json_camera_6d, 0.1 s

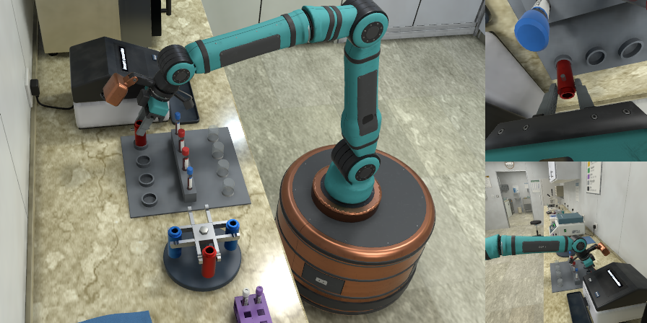R -285 -98 1702, -50 68 53, 23 70 -68, 33. Camera 1225, 8 -71 -70
{"arm": {"position": [-0.285, -0.098, 1.702], "rotation": [0.834, 0.219, 0.507, 0.228, 0.699, -0.677], "gripper": 0.033}}

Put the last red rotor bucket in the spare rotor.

{"arm": {"position": [-0.285, -0.099, 1.701], "rotation": [0.834, 0.219, 0.507, 0.228, 0.699, -0.678], "gripper": 0.000}}
